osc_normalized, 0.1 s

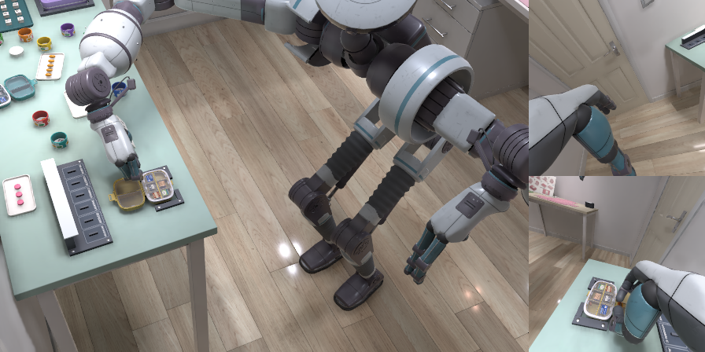R 691 -206 850, -25 13 -96, 39 92 2, 1, tips 24 42 133, 27 73 134, 9 54 86. L 420 511 1088, 0 0 -100, -100 0 0, 119, tips 21 14 152, 30 -130 154, 6 -130 154. Base. Camera 1146 823 2066, -44 -50 -74, -79 62 4

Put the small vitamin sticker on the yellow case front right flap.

[-0.067, 0.021, -0.033, -0.004, 0.017, -0.016, 0.99, 0.000, 0.000, 0.000, 0.000, -0.011, 0.003, 0.000, 0.000, 0.000, 0.000, 0.000, 0.000, 0.000, 0.000, 0.000, -1.00, 0.000, 0.000, 0.000, 0.000, 0.000, 0.000, 0.000, 0.000, 0.000, 0.000, 0.000, 0.000]
